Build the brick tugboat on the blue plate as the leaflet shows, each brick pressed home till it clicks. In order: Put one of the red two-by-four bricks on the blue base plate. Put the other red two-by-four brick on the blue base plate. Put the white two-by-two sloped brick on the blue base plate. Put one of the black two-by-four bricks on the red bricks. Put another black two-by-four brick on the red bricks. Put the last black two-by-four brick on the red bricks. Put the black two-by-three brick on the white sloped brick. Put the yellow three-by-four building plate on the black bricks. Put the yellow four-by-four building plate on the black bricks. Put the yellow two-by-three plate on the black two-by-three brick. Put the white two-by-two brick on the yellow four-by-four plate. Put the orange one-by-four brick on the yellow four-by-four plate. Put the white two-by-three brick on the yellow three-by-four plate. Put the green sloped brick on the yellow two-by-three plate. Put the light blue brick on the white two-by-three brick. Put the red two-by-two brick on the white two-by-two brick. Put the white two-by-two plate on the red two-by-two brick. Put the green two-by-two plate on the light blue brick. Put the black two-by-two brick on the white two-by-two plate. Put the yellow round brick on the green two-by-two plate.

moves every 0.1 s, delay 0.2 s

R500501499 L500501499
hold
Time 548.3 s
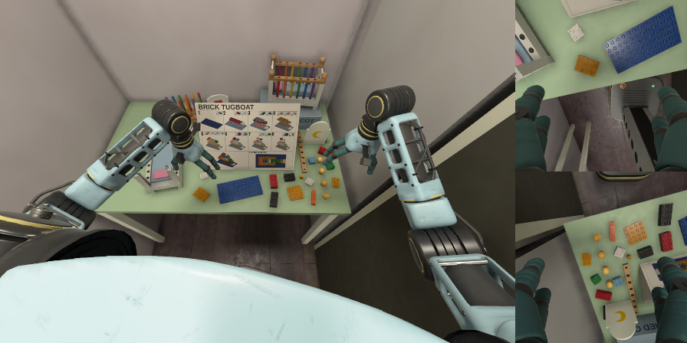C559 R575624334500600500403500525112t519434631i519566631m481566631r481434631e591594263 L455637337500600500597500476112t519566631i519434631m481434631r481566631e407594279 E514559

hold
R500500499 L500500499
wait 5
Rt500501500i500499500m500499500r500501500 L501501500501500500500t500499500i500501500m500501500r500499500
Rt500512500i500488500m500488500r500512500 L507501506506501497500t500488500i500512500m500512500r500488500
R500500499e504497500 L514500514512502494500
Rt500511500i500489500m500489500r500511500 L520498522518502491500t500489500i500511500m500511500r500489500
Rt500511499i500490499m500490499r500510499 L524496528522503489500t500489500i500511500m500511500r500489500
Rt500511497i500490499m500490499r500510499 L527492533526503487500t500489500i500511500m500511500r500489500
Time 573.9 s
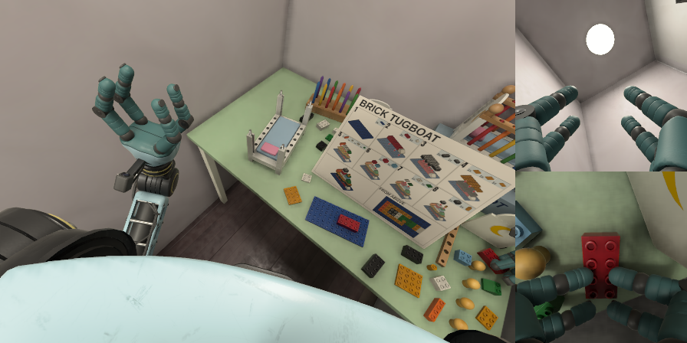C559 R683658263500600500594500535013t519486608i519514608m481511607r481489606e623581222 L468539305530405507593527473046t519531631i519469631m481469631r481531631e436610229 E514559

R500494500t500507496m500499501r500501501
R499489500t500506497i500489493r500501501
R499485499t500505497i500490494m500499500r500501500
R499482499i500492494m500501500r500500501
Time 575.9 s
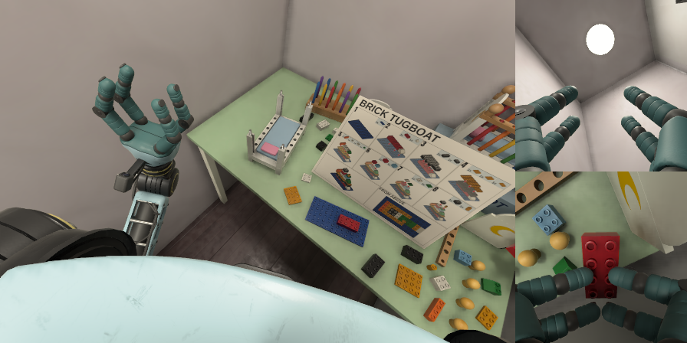C559 R684636263500600500594500535012t519486608i519514609m481508606r481491606e626573213 L468539305530405507593527473046t519531631i519469631m481469631r481531631e436610229 E514559

hold
hold
hold
B500501500
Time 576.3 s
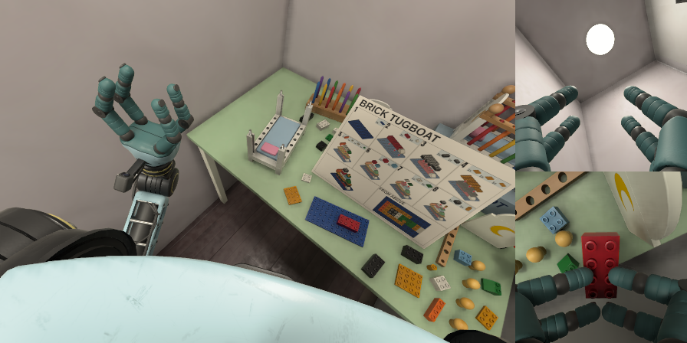C559 R683633263500600500594500534012t519486608i519514609m481508606r481491606e627572212 L468539305530405507593527473046t519531631i519469631m481469631r481531631e436610229 E514559

B497509500
B491522500
R497499499 B487532500
B488532500
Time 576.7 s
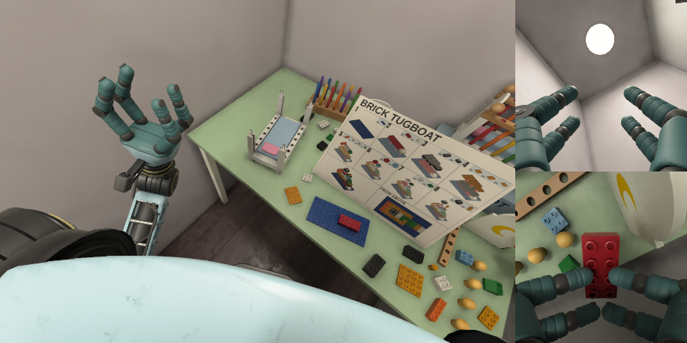C559 R683633263500600500594500534012t519486608i519514609m481508606r481491606e626572212 L468539305530405507592527473046t519531631i519469631m481469631r481531631e436610229 E514559

B492522500
hold
hold
hold
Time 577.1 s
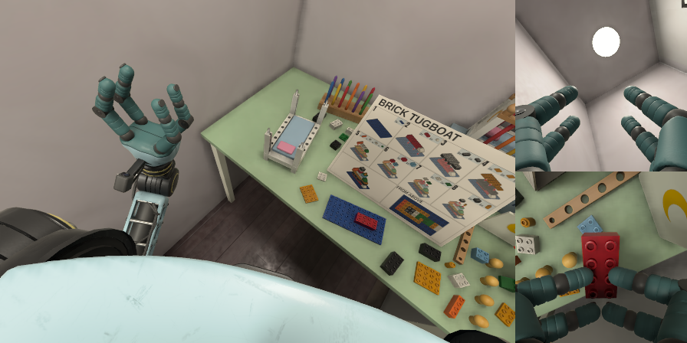C559 R684632263501600500594499534012t519486608i519514609m481508606r481491606e629572212 L469539305529405507593527473046t519531631i519468631m481469631r481531631e438610229 E514559

hold
hold
hold
hold
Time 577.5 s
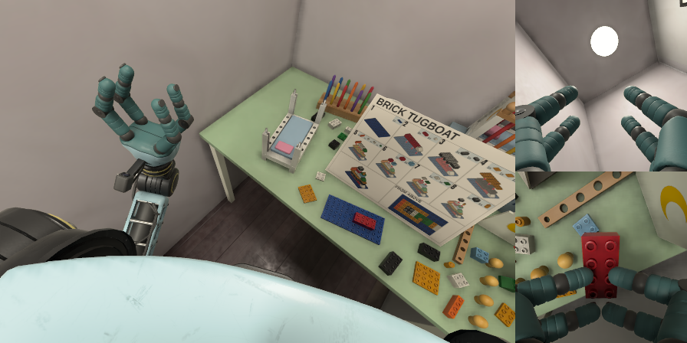C559 R683633263500600500594500534012t519486608i519514609m481508606r481491606e627572212 L468539305530405507593527473046t519531631i519469631m481469631r481531631e436610229 E514559

hold
hold
hold
R496489501500497500500
R492480503500492500500
